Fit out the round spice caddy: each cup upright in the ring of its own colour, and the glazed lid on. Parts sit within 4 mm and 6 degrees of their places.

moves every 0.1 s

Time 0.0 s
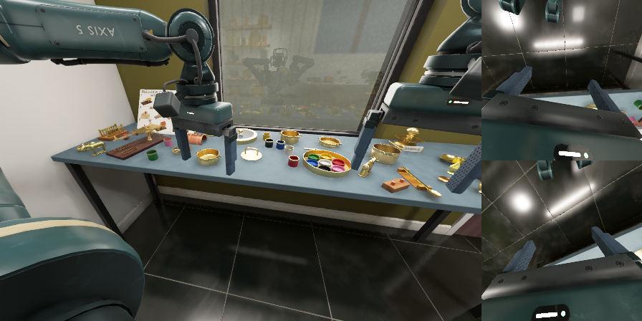C531 R567537299500600499413500549110e605494237 L485545324501600500412500548110e413492300

hold
B502500500
B509500501
B518500503
B528500505
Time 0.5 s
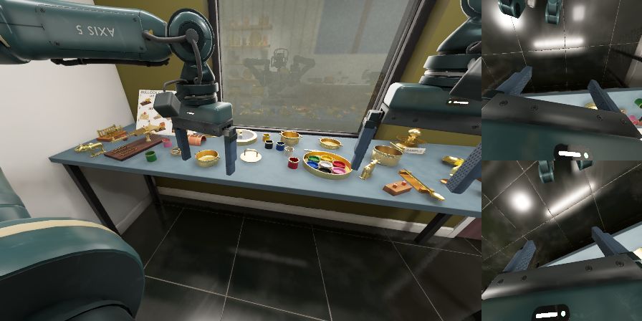C531 R567537299500600500413500549110e605494237 L485545324501600501413500548110e414492301

B537500506
B544500507
B551500508
B557501509
B562501510
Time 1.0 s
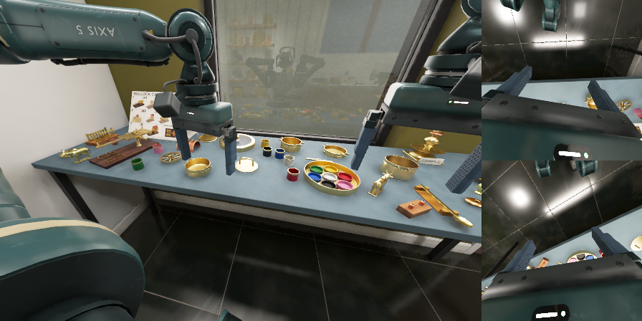C531 R567537299500600500413500549110e604494234 L485545324501600500413500548110e412492298

B566501510
B569500511
B570501511
B570501512
B569501511
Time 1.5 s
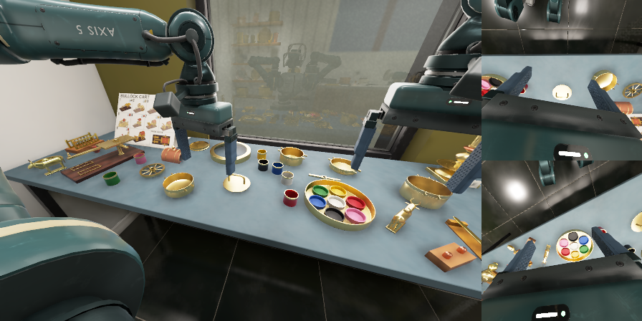C531 R567537299500600499413500549110e603494233 L485545324501600500413500548110e412492298

B567500511
B564500510
B559500509
B554501508
B547501508
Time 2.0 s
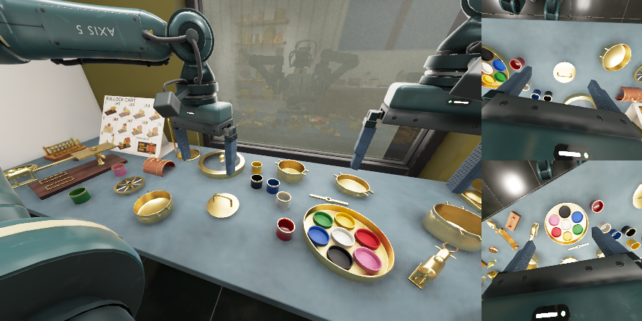C531 R567537299500600499413500549110e604494234 L485545324501600500413500548110e412492298

B540500507
B532500505
B523500503
B514500502
hold
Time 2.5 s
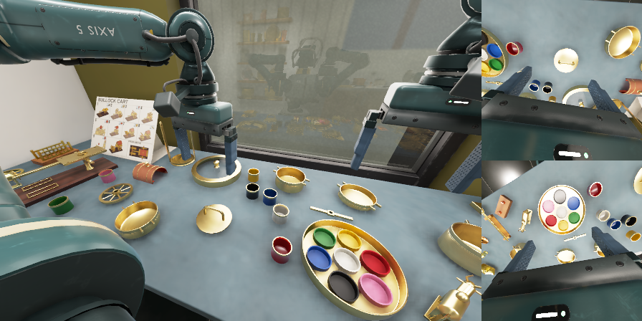C531 R567537299500600499413500549110e605494237 L485545324501600500413500548110e413492300

hold
hold
hold
hold
R494509506501498500460 L488499504499498500460
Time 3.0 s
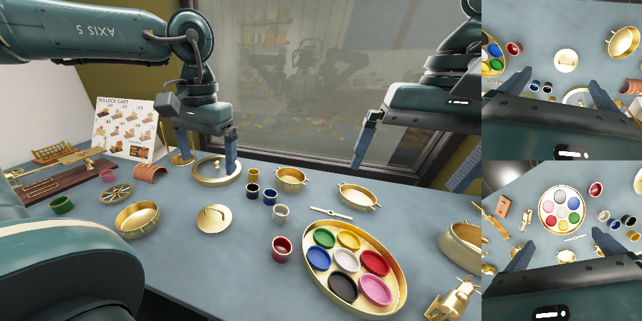C531 R566537300500600500413500549110e605494237 L484545324501600500412500548109e413492300

R486519513502496499460 L474498508499495501460
R479529521503492498460 L460497509500493500460
R476534525504489498463 L452497507503493500466
R474536526504487498500 L449497504506494498500
R475534524504487499500e485510524 L452498502508494497500
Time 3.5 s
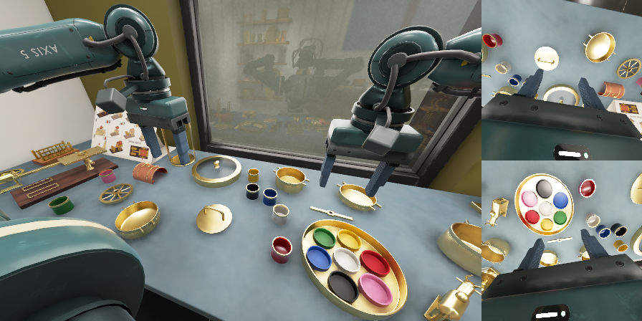C531 R555554312503600506406501533068e600499249 L461543328503600505407501538065e397507296

R482524517504491500500 L465500502507496498500
R490514510503495500500 L480501502504497499500
R494509506502497500500 L488501501503498500500
R494508506501497500500 L489501501503498500500
R494508506501496500500 L488501501503498500500e496518501
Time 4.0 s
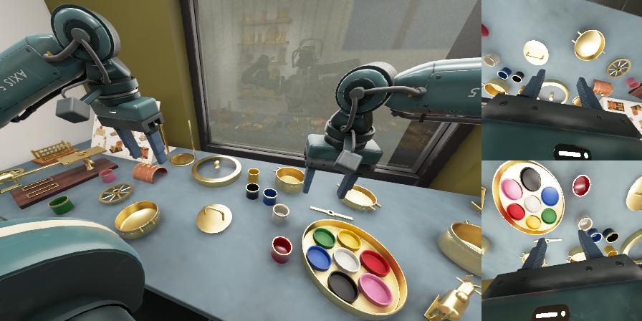C531 R550561317502600510403500524062e597502254 L451544328505599513406500533062e389526297

R494509506502497500500 L488501501503498500500e495516498
R494509506502497500500 L488501502503498500500e495511495
R494508506501497500500 L488500502503498499500e494506490
R493509507501496500500 L487501502503498499500e492505486
R492512508502495499500 L484503503504497499500e489498475
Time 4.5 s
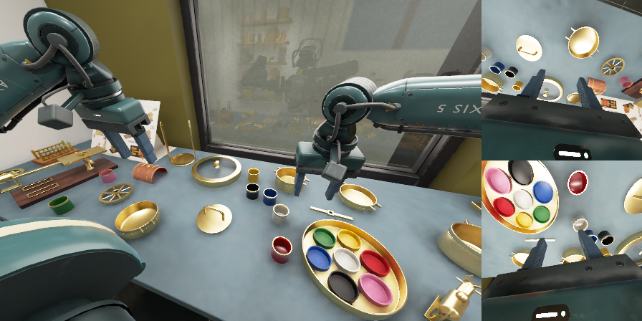C531 R546566320502599512401500517062e595504258 L445545330506598519405500530062e386532293

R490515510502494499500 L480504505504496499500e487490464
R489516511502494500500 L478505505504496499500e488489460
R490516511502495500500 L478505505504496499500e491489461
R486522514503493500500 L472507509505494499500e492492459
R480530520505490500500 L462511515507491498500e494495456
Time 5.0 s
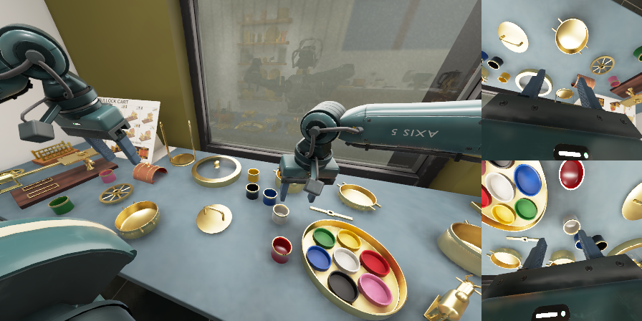C531 R540577327501599517400500505062e590509264 L431548334505596528402500520062e380527273

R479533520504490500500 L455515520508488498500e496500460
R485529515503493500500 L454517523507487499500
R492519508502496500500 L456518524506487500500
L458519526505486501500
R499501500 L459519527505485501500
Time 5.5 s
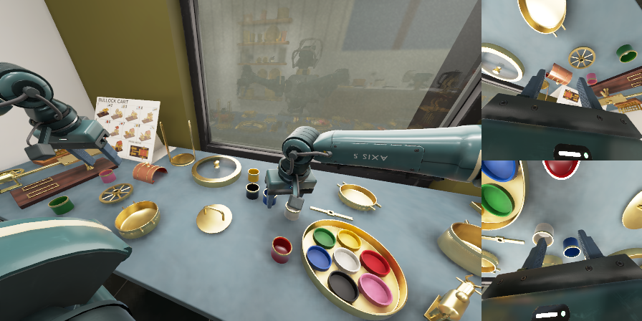C531 R534587333499598521400500495062e585517270 L410557345500592538400500498062e379527259

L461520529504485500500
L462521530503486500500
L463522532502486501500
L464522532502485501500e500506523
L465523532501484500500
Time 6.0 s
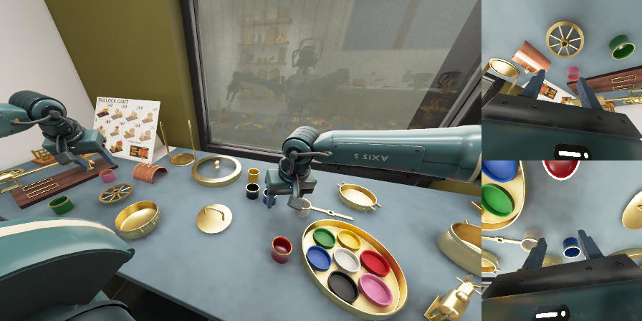C531 R534587333499598521400500496062e586517270 L387569363487590541405501469062e379528266

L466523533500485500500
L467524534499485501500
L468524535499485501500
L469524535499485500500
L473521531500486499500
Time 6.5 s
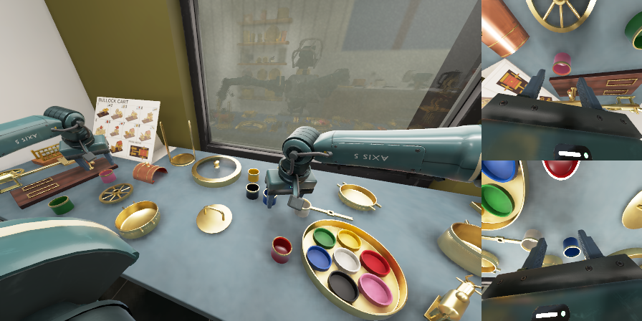C531 R534587333499598521400500496062e586517270 L369582380477591534417500445062e382533284

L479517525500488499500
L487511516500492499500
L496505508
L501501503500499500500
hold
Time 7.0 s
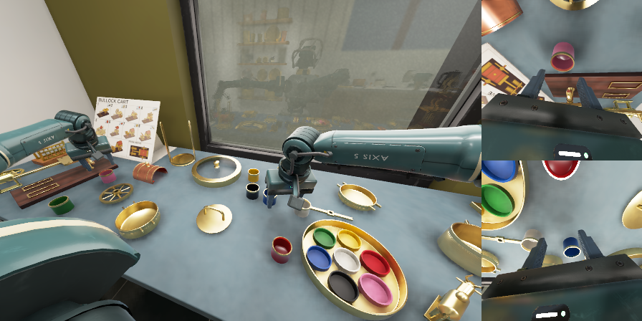C531 R534587333499598521400500496062e586517270 L364586386475591531422500437062e385538294

hold
hold
R506491502500501500500
R514483505500502500500 L500500500
R529489510500503500500
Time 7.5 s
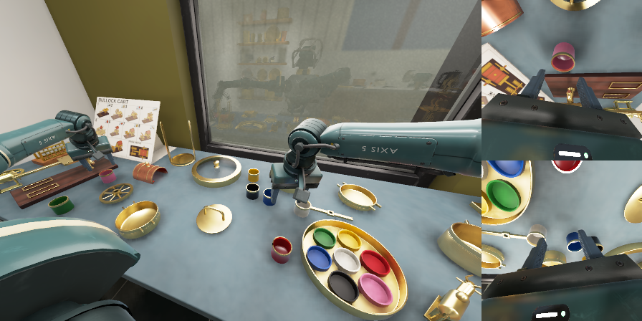C531 R538583334499598521400500497062e587515268 L364586386475591532422500437062e386538294

R541502513500504500500
R541511513500504500500
R531512510500503500500
R516509505
R505503502
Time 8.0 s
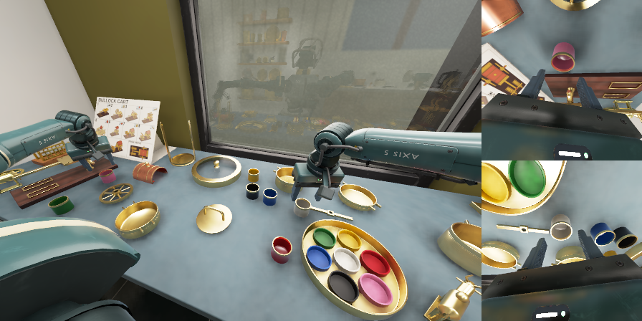C531 R554587339500598521400500502062e594520266 L364586386475591531422500437062e385538294

hold
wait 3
R499500499
hold
hold
hold
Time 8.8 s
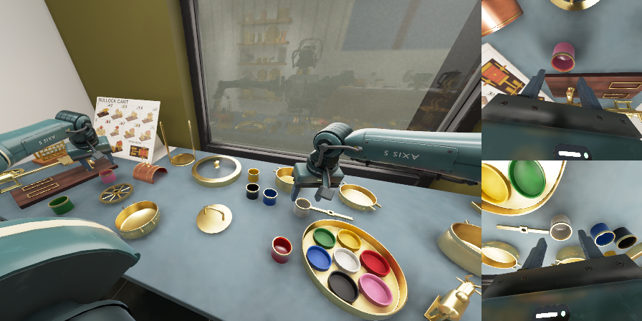C531 R553587339500598521400500502062e594520266 L364586386475591531422500437062e385538294

R500507500
R500515499
R500518499
R500516500500500500490
R500512500
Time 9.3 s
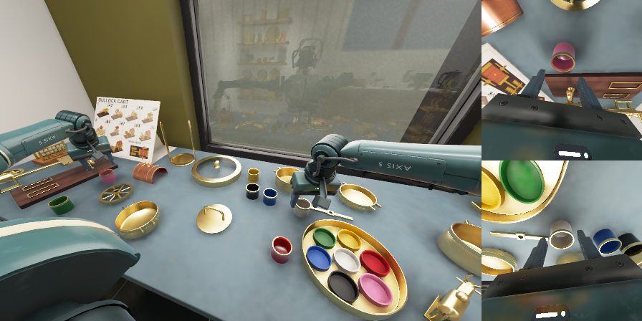C531 R553594338500598521400500503054e594523267 L364586386475591532422500437062e385538294

R500509500
R500504500
hold
hold
R500500500500500500460
R500500500500500500460
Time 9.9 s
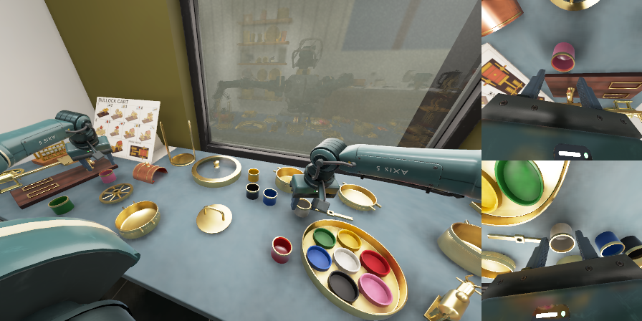C531 R554596338500598521400500503051e594524267 L364586386475591531422500437062e385538294

R500500500500500500460
R500500500500500500490
R500500500500500500490
R500500500500500500490
R500494500
R500483499e499488497
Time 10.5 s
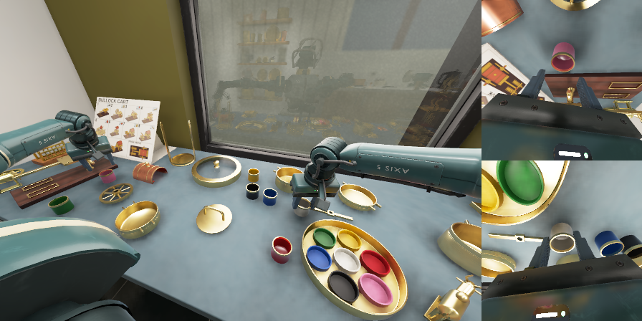C531 R553594338500598521400500503045e594523267 L364586386475591531422500437062e385538293

R502471493
R505464484
R509467473
R511476463
R514487457
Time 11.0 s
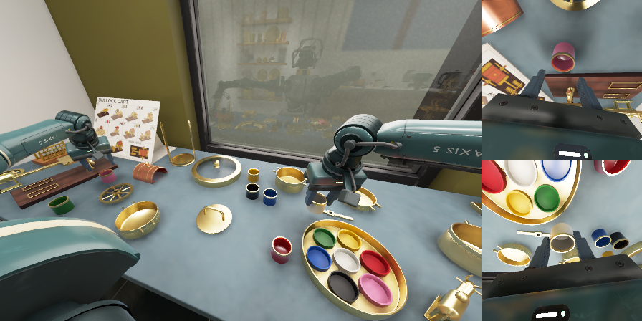C531 R557579325500598521400500502045e601513258 L364586386475591531422500437062e386538294

R516495455
R517502454e525491466
R517507455e524495466
R515509460
R511511469
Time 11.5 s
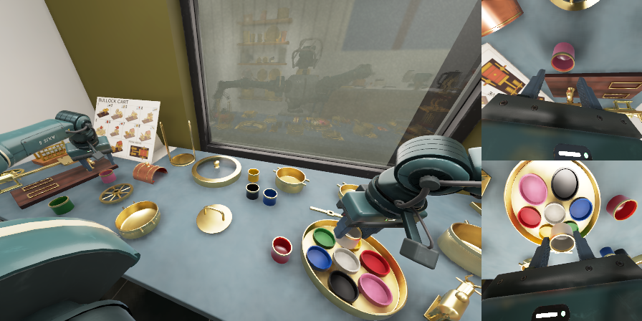C531 R565581302500598521400500502045e615510240 L364586386475591532422500437062e385538294

R506509481
R502504492
hold
hold
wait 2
R501500501
